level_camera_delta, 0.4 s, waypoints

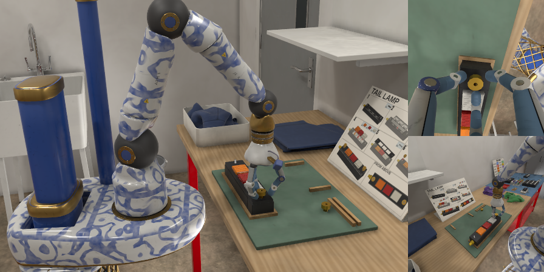R 139 592 1098, -1 100 0, -99 -1 17, 37, tips 0 -26 147, 23 13 147, -23 13 147. Base. Camera 676, -1 36 93, 100 3 0

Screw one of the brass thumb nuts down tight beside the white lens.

R502500498500507500467t500517495i482490493m518490493 B500500500
